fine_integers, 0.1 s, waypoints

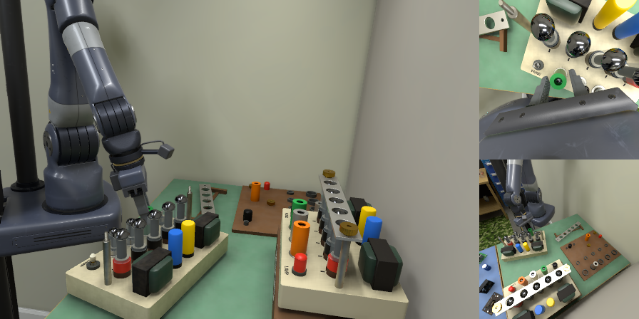R 192 -261 896, 26 -5 -96, -20 -98 0, 41. Base. Camera 33 -991 1255, 44 85 -29, 89 -44 7
19225,-26141,89589,30711,-3113,4193,4052,0,0,0

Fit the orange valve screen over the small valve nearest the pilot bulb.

20552,-25587,95436,30680,-3095,4182,4052,-21,-15,0
